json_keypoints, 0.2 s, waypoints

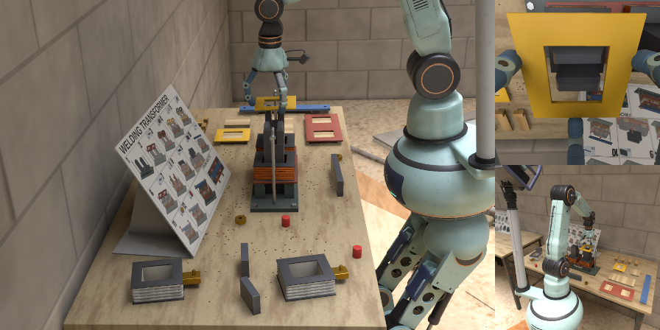R 393 -65 214, 2 1 -100, 64 77 2, 99, tips 0 -63 146, 54 31 146, -41 21 147. Base. Camera 608 1551 802, -8 -90 -43, -99 11 -4
{"arm": {"points": [390.6, -65.6, 333.7, 354.9, -110.0, 212.6, 431.1, -19.2, 214.9], "thumb": [0.0, -63.2, 146.2], "index": [53.9, 30.8, 146.3], "middle": [-41.5, 21.1, 146.8]}, "base": [0.0, 0.0, 0.000]}

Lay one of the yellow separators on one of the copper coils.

{"arm": {"points": [390.1, -64.4, 319.6, 362.9, -103.0, 197.7, 428.7, -23.3, 201.7], "thumb": [0.0, -48.7, 146.9], "index": [40.7, 14.7, 146.3], "middle": [-39.9, 20.6, 146.7]}, "base": [-0.2, -0.2, 0.000]}
